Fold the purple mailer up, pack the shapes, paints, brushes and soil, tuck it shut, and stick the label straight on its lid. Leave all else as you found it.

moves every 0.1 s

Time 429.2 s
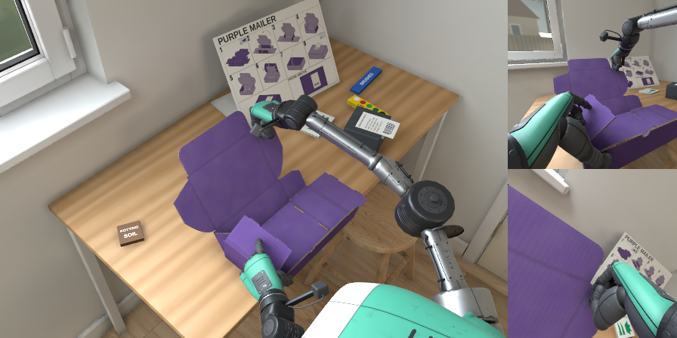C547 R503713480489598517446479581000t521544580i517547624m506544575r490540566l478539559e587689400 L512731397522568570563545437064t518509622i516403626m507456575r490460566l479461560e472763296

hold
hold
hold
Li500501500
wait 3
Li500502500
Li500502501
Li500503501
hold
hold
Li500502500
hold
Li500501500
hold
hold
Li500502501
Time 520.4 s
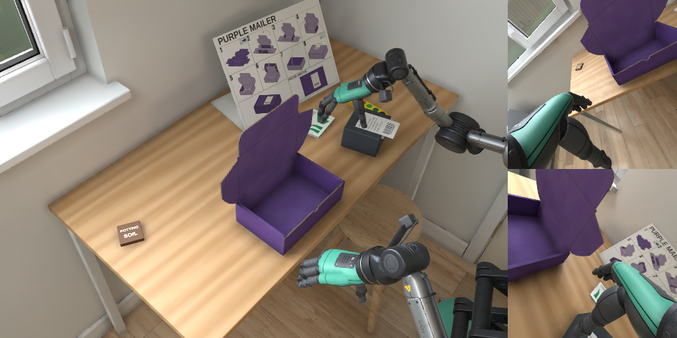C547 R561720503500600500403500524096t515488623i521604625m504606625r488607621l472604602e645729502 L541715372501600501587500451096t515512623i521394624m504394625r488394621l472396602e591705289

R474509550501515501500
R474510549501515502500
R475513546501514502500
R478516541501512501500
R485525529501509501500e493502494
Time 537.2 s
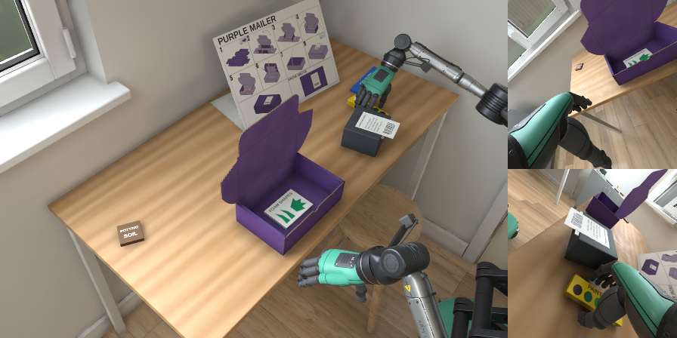C547 R597749549498600499428498431061t515509625i521586626m504584625r487584621l473586609e675715517 L541715372501600501587500451096t515512623i521394624m504394625r488394621l472396602e591705289

Rt500504500i500497500m500495500r500495500l499495500
Rt500504500i500497500m500495500r500495500l499495500
Rt500504500i500496500m500495500r500495500l500495500
Rt500504500i500496500m499495500r500495500l500495500
Rt500504500i500496500m499495500r500495500l500495500
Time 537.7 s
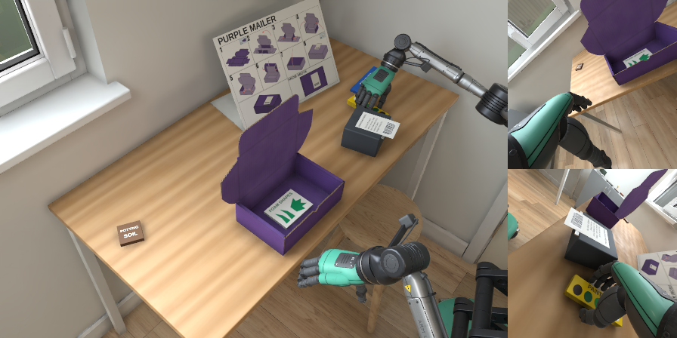C547 R597749549498600499428498431049t515514625i521580626m504577625r487577621l472578609e675715517 L541715372501600501587500451096t515512623i521394624m504394625r488394621l472396602e591705289

Rt500504500i500495500m500495500r500495500l500495500
Rt500504500i500495500m500495500r500495500l500495500
Rt500504500i500494500m500495500r500495500l500495500
Rt500504500i500494500m500495500r500495500l500495500
Rt499500500i500493500m500499500r500495500l500495500
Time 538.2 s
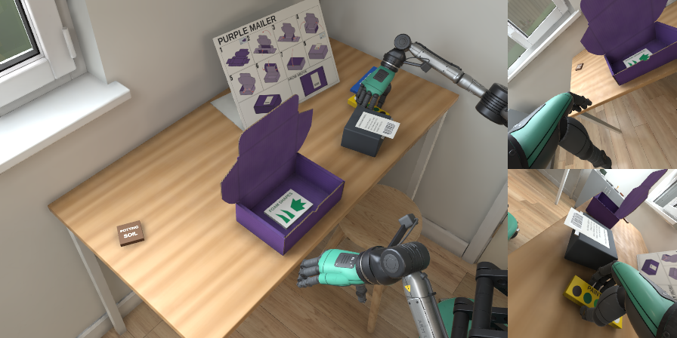C547 R597749549498600499428498431038t515518625i521572626m504570626r487570622l472570609e675715517 L541715372501600501587500451096t515512623i521394624m504394625r488394621l472396602e591705289

Ri500493500r500501500l500495500
Ri500493500l500495500
Rt500507499i500498499m500498499r500499500l500498500
Rt501515498i500496498m500496499r500499500
Rt502521496i500492498m500494499r500498500
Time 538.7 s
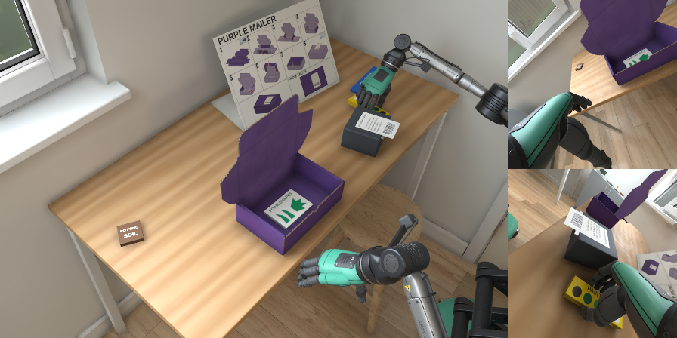C547 R597749549498600499428498431036t515519625i521570626m504570625r487570622l472566609e675715517 L541715372501600501587500451096t515512623i521394624m504394625r488394621l472396602e591705289

Ri500490498r500497499
Rt501519496i500489497m500493498l500499500
hold
hold
R500484499m501494498
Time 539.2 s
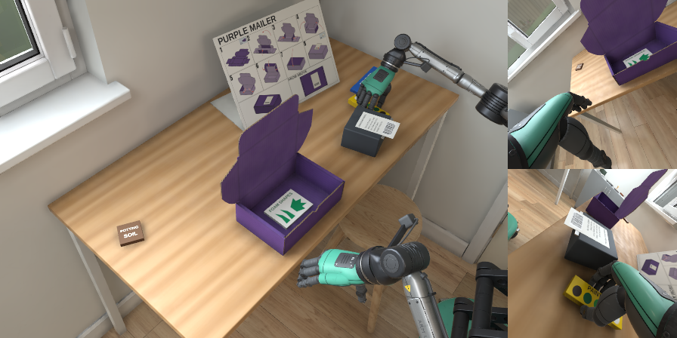C547 R597748549498600498428498431035t516519625i521569625m503569625r487569621l472565609e675715517 L541715372501600501587500451096t515512623i521394624m504394625r488394621l472396602e591705289

R500469499
R500457499
R500455498
R496457493500503500500
R489464485500506500500
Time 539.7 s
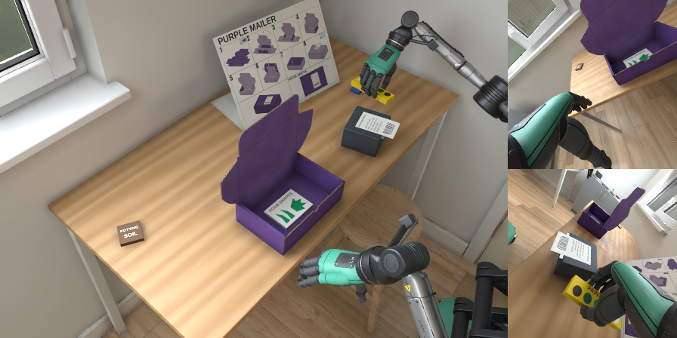C547 R596727547498600499426498433035t516519625i521569625m504569625r487569621l472565609e672709517 L541715372501600501587500451096t515512623i521394624m504394625r488394621l472396602e591705289

R481478473500511500500
R474490464500515500500e509504501
R470497458500517500500e508505501
R469499456500517500500e504505500
R468500455499518501500
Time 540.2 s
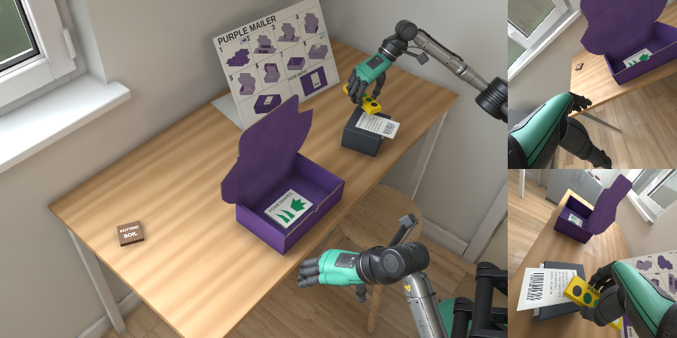C547 R581723527499600500410499456035t516519625i521569625m504569625r487569621l472565609e674711518 L541715372501600501587500451096t515512623i521394624m504394625r488394621l472396602e591705289

R468500455499518501500
R468500455500518501500
R468500455500518501500
R468499455500518501500
R468500455500518500500
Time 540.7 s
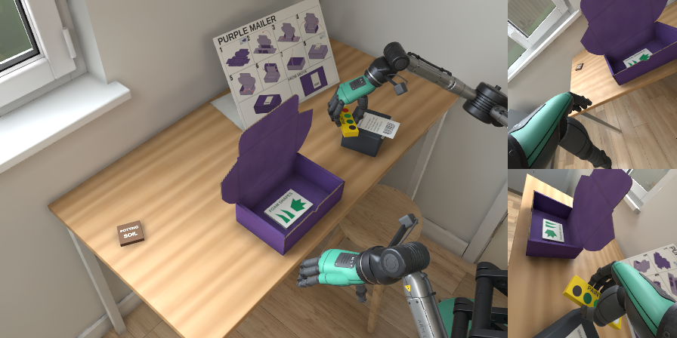C547 R564723503498600500401498488035t516519625i521569625m504569625r487569621l472565609e665713515 L541715372501600501587500451096t515512623i521394624m504394625r488394621l472396602e591705289

R468500456500518500500
R468499456500518501500
R468499455500518501500e462496483
R469499455500518500500
R469499456500518500500
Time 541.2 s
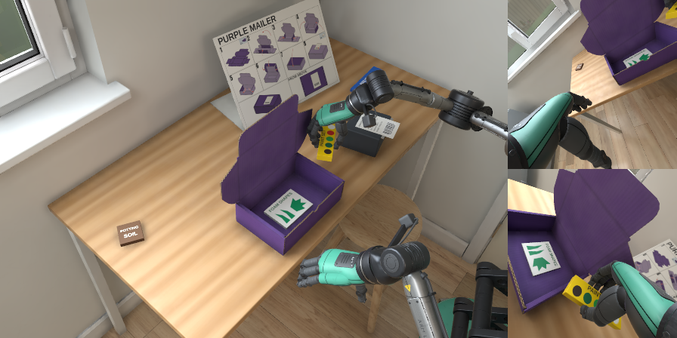C547 R547723480499600500402499521035t516519625i521569625m504569625r487569621l472565609e644712507 L541715372501600501587500451096t515512623i521394624m504394625r488394621l472396602e591705289

R468500455500518501500
R468500455500518501500
R468500455500518500500
R469499456500518500500
R469500457500518501500e466483452
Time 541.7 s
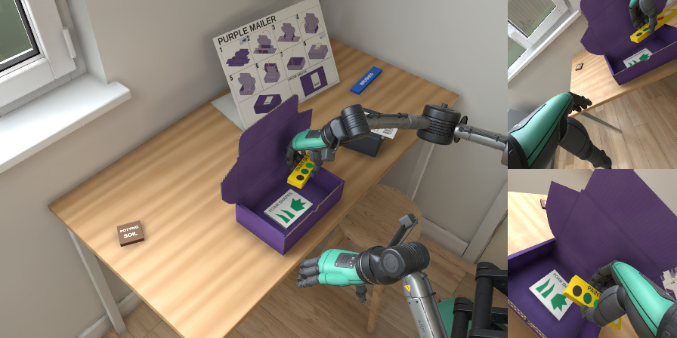C547 R530723456499600500414499552035t516519625i521569625m504569625r487569621l472565609e622708487 L541715372501600501587500451096t515512623i521394624m504394625r488394621l472396602e591705289

R472506461500516501500
R477513468501513500500
R484526480500509500500
R489534491500505501500
R495537499
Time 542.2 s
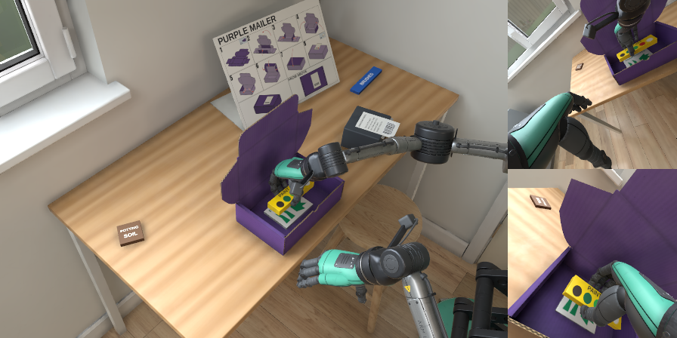C547 R520735444499600501425498566035t516519625i521569625m504569625r487569621l472565609e613707468 L541715372501600501587500451096t515512623i521394624m504394625r488394621l472396602e591705289

R498532501
R500525501
R500519500
R500510500
hold
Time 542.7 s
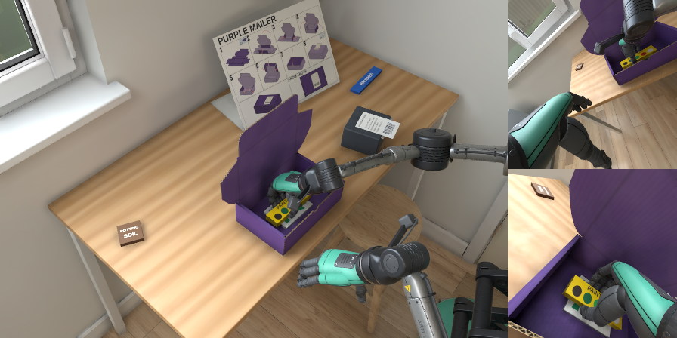C547 R520745444498600501425498566035t516519625i521569625m504569625r487569621l472565609e614713468 L541715372501600501587500451096t515512623i521394624m504394625r488394621l472396602e591705289

hold
R501500501t500515497i500493498m500495498r501499500
Rt500505500i500497500m500498500r500499500
Rt500499500i500501500m500501500r500501500l500501500
Rt500499500i500501500m500501500l500502500
Rt500499500i500502500m500502500r500502500l500503500
Rt500498500i500502500m500503500r500503500l500503500
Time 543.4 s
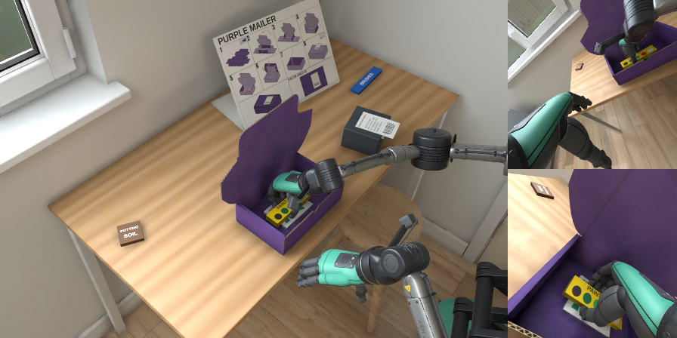C547 R520745444498600501425498566039t516517625i521571626m504571625r487570621l472567609e614713468 L541715372501600501587500451096t515512623i521394624m504394625r488394621l472396602e591705289

Rt500495500i500506500m500507500r500507500l500507500
Rt499491500i500512500m500512500r500512500l500517500
Rt499493500i500511500m500511500r500511500l500517500
hold
Rt500500499r500503500l501505499
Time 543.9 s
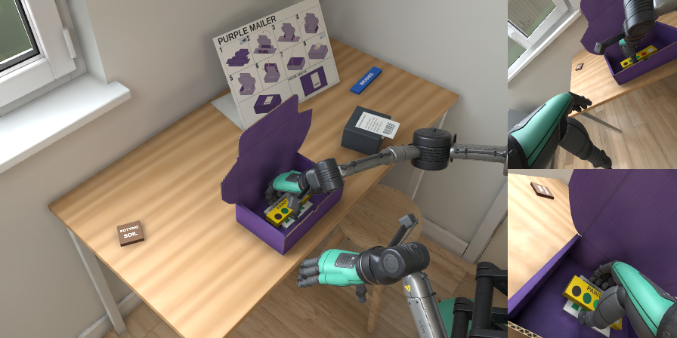C547 R520745444498600501425498566060t515509625i521584626m504584625r487584621l472586609e614713468 L541715372501600501587500451096t515512623i521394624m504394625r488394621l472396602e591705289

hold
R501496499
R502480498e498488500
R503462498e497480500
R505452498e497476500
R510454500i500501500r500501500
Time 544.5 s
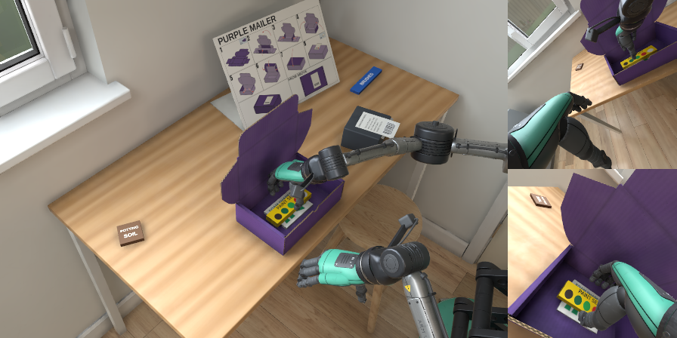C547 R521732444498600501425498566060t515509624i521584626m504584625r487584622l473587609e613706469 L541715372501600501587500451096t515512623i521394624m504394625r488394621l472396602e591705289

R519465509
R528478521e513494532
R536490530500499499500e522498545
R541496535e528504548
R543501537499499499500t500499501e531511545
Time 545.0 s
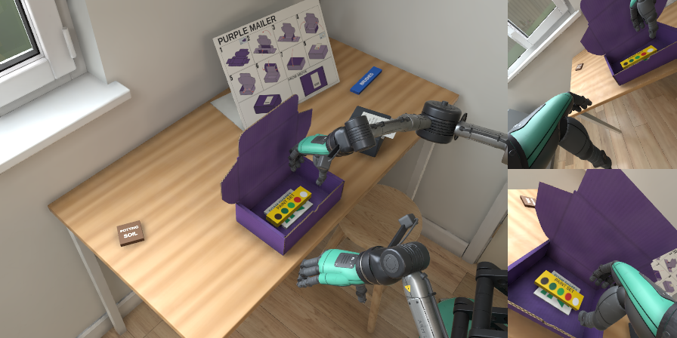C547 R534721453498600502424497565060t515510624i521585626m504584625r487585621l473587609e621704486 L541715372501600501587500451096t515512623i521394624m504394625r488394621l472396602e591705289

R543501537e534511541
R542501538500499499500e536509538
R540500539e538507534
R534501542500499499500e539506530
R528501546500499499500e540503526
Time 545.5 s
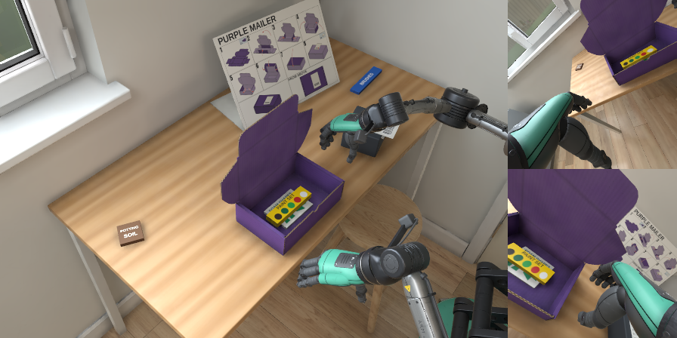C547 R557721475497600501423497564061t515508625i521585626m504584625r487585621l473587609e641709505 L541715372501600501587500451096t515512623i521394624m504394625r488394621l472396602e591705289

R523502550500499499500
R518501552500499499500
R515501553500499499500
R514501554
R515501555500499500500
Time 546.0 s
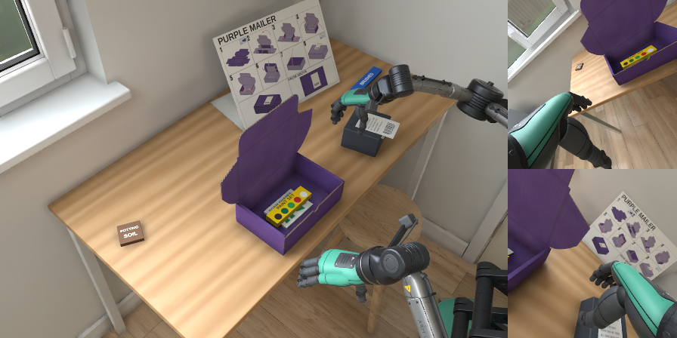C547 R567722503499600501422498563061t515508625i521585626m504584625r487585621l473587609e660709515 L541715372501600501587500451096t515512623i521394624m504394625r488394621l472396602e591704289

R515501554
R515501554500499500500
R514500554
R514500554
R515501553501499500500
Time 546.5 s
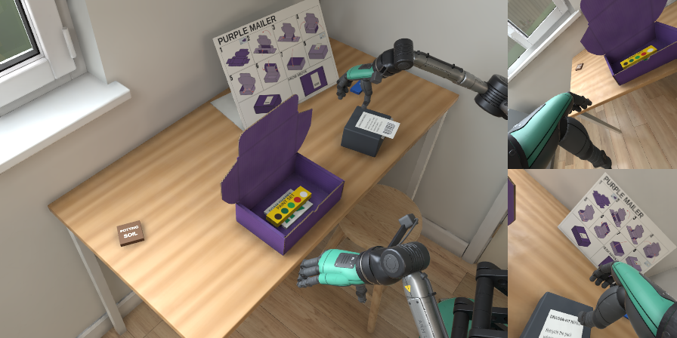C547 R574723532499600500421499561061t515508625i521585626m504584625r487585621l473587609e673708518 L541715372501600501587500451096t515512623i521394624m504394625r488394621l472396602e591704289

R515501553
R515501554
R514500554500499501500
R514500554
R514501553501499500500
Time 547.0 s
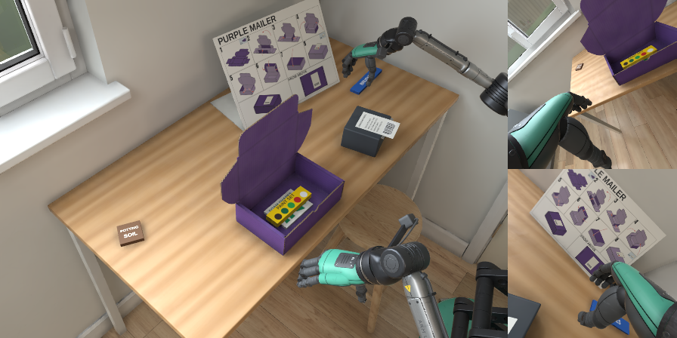C547 R582724561498600500420499559061t515508625i521585626m504584625r487585621l473587609e676707518 L541715372501600501587500451096t515512623i521394624m504394625r488394621l472396602e591704289

R514501552e489493500
R513504549
R512509544501499500500
R507519531
R504529519
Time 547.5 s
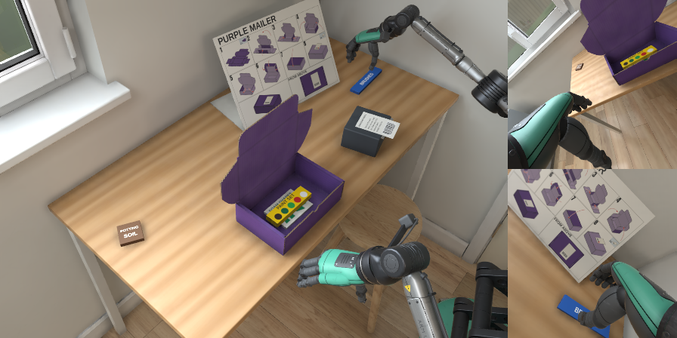C547 R588728585499600500418499558061t515508625i521585626m504584625r487585621l473587609e668705517 L541715372501600501587500451096t515512623i521394624m504394625r488394621l472396602e591705289

R502538508
R501540502
R500526500
hold
hold
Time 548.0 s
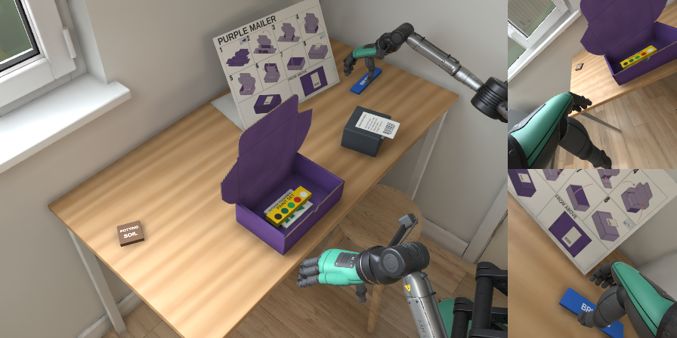C547 R589743587499600501419498558061t515508625i521585626m504584625r487585621l473587609e670710517 L541715372501600501587500451096t515512623i521394624m504394625r488394621l472396602e591705289

R500499499
hold
hold
R501500500
R503501500
R505502500
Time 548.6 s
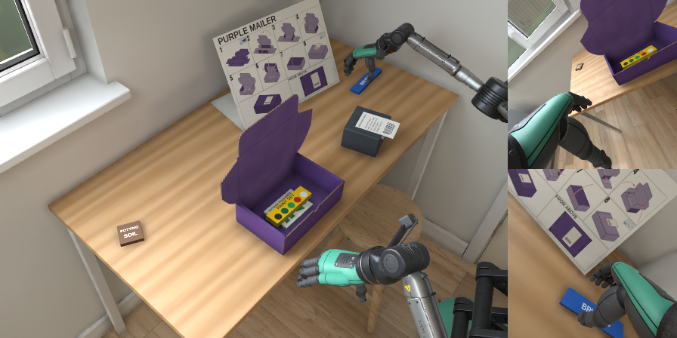C547 R589743587499600501419498558061t515508625i521585626m504584625r487585621l473587609e671710517 L541715372501600501587500451096t515512623i521394624m504394625r488394621l472396602e591705289

R506503500
R506503500
R505502500
R505502500
R505502500
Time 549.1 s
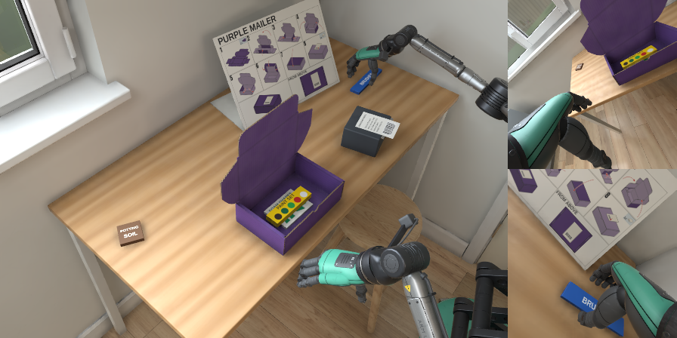C547 R592745587499600501419498558061t515508625i521585626m504584625r487585621l473587609e674711517 L541715372501600501587500451096t515512623i521394624m504394625r488394621l472396602e591705289

R505503500
R504504500
R502505500
R500505500
R500505500
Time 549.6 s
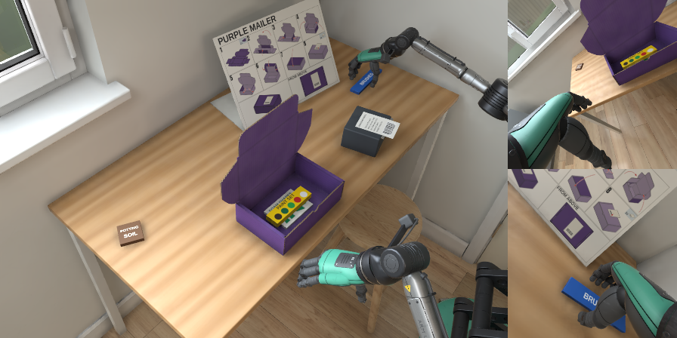C547 R594747587499600501419498558061t515508625i521585626m504584625r487585621l473587609e676712518 L541715372501600501587500451096t515512623i521394624m504394625r488394621l472396602e591705289

R500505500
R500505500
R500505499
R500505499
R500505500
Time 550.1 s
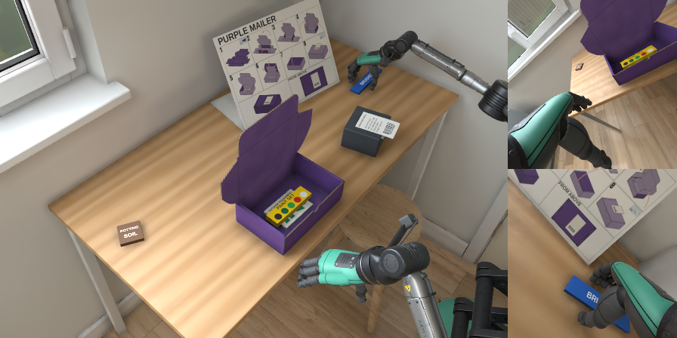C547 R593750587499600501419498558061t515508625i521585626m504584625r487585621l473587609e676713517 L541715372501600501587500451096t515512623i521394624m504394625r488394621l472396602e591705289

R500500500
Rt500501499
Rt500500499
hold
hold
hold
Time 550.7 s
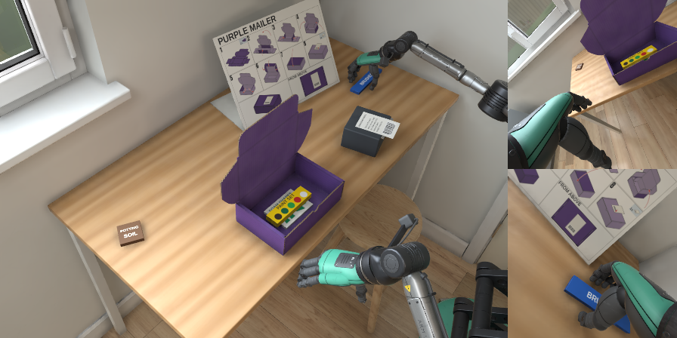C547 R593750587499600501419498558061t515509624i521585626m504584625r487585621l473587609e676713517 L541715372501600501587500451096t515512623i521394624m504394625r488394621l472396602e591705289

R500498500
R500497500t500504501i500498500m500497500r500497500l500496500
Rt500506501i500496500m500495500r500495500l500493500
Ri500496500m500495500r500495500
Rt500504500i500495500m500495500r500495500l500494500
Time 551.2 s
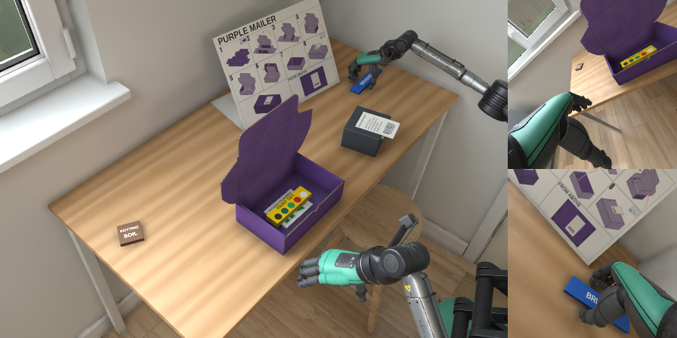C547 R593749587499600501419498558052t515514625i521581626m504580625r487581622l473581609e676713517 L541715372501600501587500451096t515512623i521394624m504394625r488394621l472396602e591705289

Rt500503500i500495500m500495500r500495500l500493500
Rt500503500i500495500m500495500r500495500
Rt500504500i500494500m500495500r500495500l500494500
Rt500505500i500494500m500495500r500495500l500494500
Rt500505500i500494500m500495500r500495500l500494500
